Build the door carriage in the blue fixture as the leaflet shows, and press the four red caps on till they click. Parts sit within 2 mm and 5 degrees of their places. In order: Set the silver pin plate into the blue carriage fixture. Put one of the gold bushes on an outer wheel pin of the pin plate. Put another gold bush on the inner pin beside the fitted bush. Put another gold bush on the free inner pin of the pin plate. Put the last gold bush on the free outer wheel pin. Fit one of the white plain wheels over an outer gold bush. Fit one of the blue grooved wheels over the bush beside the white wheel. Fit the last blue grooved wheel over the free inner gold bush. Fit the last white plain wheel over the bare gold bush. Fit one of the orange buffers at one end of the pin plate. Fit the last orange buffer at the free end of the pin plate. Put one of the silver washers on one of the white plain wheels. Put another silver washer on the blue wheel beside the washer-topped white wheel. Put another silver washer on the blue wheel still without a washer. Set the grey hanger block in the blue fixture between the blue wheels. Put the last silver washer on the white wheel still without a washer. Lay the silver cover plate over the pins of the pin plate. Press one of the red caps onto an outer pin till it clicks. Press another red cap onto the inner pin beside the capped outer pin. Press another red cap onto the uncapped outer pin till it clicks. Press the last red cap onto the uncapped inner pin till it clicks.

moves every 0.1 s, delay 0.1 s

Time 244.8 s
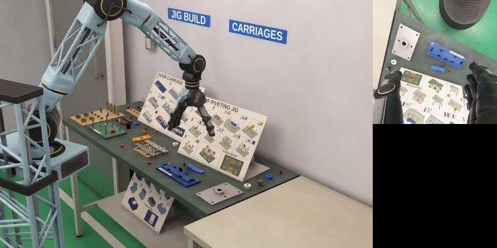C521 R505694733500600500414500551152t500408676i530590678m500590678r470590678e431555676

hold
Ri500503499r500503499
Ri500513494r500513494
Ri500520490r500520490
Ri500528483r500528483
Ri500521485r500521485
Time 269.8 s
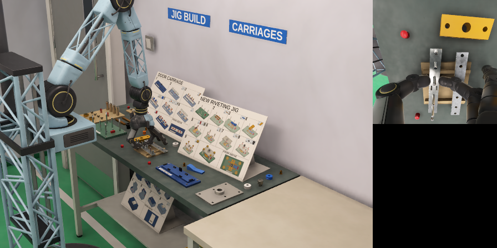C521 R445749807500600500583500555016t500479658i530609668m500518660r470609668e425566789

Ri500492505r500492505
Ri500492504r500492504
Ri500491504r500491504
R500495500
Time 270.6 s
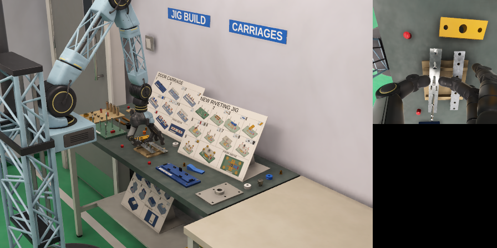C521 R445743806500600500586500551016t500479659i530595675m500518660r470595675e421561784

R522486466500541500500
R526491460500549500500
R528494457499552500500
R528495457499552500500
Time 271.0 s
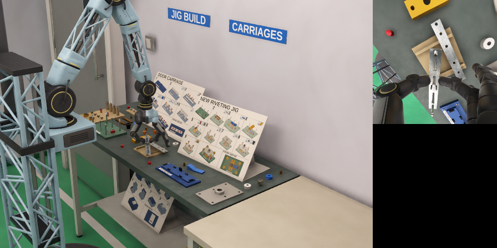C521 R454738791500600500600500492016t500479659i530595675m500518660r470595675e422558776

R529496458500552500500
R529497457500552500500
R529498457499551500500
R528498458499551500500
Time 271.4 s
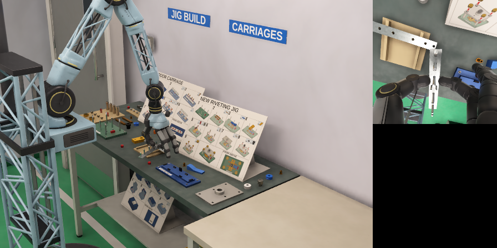C521 R468736771499600500558500418016t500479659i530595675m500518660r470595675e426559772

R528498458499552499500
R529498457499552499500
R529499458500551500500
R529500459500550500500
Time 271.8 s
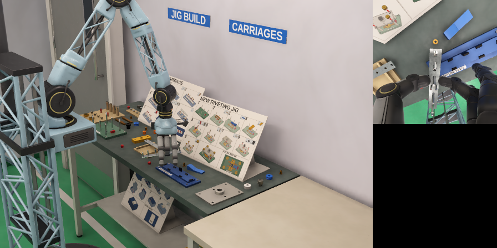C521 R478736755500600500494500400016t500479659i530595675m500518660r470595675e431563772

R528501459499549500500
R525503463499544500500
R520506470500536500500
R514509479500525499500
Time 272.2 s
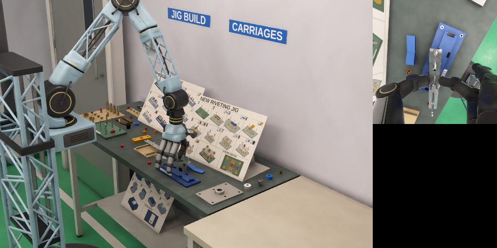C521 R490737738499600500428500430016t500478659i530595675m500518660r470595675e440570775

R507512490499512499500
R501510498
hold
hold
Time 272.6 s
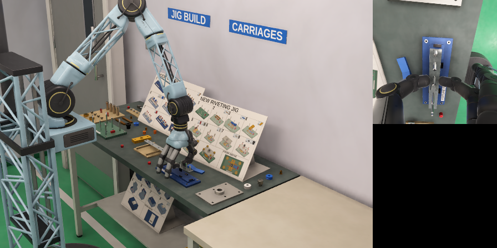C521 R492741735500600500421500439000t500485655i530595675m500506654r470595675e444574775

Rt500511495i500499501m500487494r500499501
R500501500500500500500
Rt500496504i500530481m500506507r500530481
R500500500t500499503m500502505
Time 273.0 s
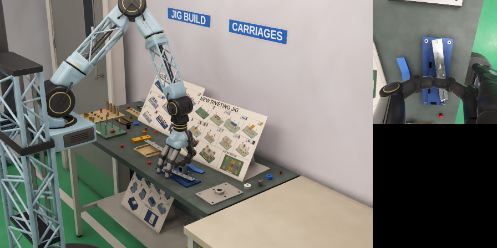C521 R492741735500600499421500439000t500486656i530602673m500505656r470602673e444574775

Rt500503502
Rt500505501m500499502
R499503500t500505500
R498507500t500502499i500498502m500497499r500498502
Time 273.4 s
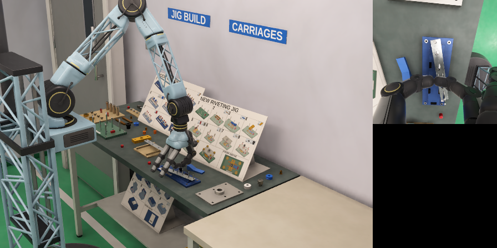C521 R492741735500600499421500438000t500488658i530624657m500508660r470624657e444574775

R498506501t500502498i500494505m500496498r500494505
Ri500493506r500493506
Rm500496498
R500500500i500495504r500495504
